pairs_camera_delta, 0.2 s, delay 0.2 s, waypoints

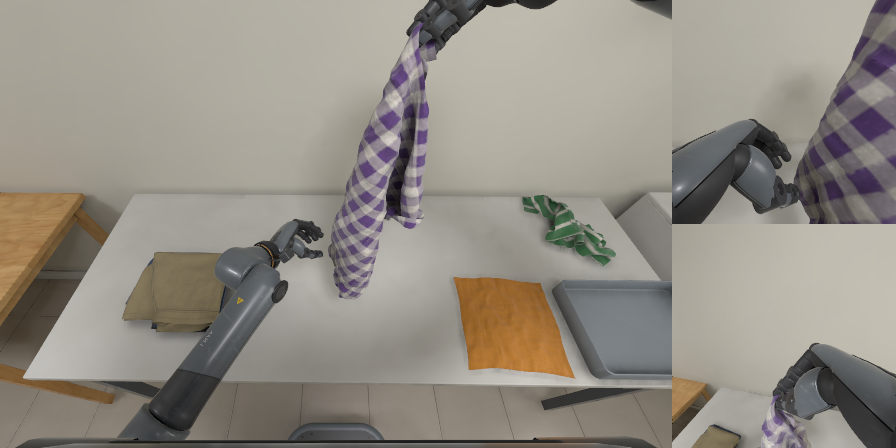R 108 -241 367, -71 43 56, 1 -79 62, 0, tips 15 42 124, 24 50 125, 6 52 126, -13 48 121. L -47 50 722, 69 31 66, 11 85 -52, 32, tips 17 -23 124, 26 -71 125, 6 -71 125, -15 -71 121. Base. Head 0 52. Camera 1683, 0 -62 -78

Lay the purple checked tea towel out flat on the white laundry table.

R: position x=-1 y=+1 z=+0 rotation rx=+0.0 ry=-0.2 rz=-0.3 thumb thumb_x=+6 thumb_y=+30 thumb_z=-14 index index_x=-2 index_y=-18 index_z=-8 middle middle_x=+0 middle_y=-11 middle_z=-6 ring ring_x=+0 ring_y=+0 ring_z=+0 | L: position x=-61 y=+6 z=-20 grip=+9 thumb thumb_x=+0 thumb_y=+6 thumb_z=+0 index index_x=+1 index_y=-5 index_z=+0 middle middle_x=+0 middle_y=-6 middle_z=+0 ring ring_x=-1 ring_y=-6 ring_z=+0 | base forward=+0 left=+0 turn_left=+0.0 | head pan=-0.1 tilt=+0.0
